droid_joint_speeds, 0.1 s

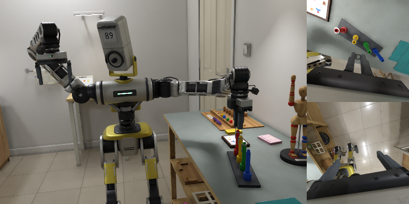R joints 8 139 27 102 -33 105 -151, 282 -289 397, 0 0 -100, 0 -100 0, 110. L joints 90 63 -67 75 -96 113 -73, 468 446 191, -1 0 -100, 99 10 -1, 18. Torso joints 332. Base. Camera 1418 -9 559, -96 11 -24, 13 99 -5

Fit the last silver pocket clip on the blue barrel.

[-0.02, 0.04, 0.02, -0.08, 0.02, 0.05, -0.03, 0.00, 0.19, -0.36, -0.17, -0.48, -0.05, -0.03, -0.11, 1.00, -0.021, 0.000, 0.000, 0.00]
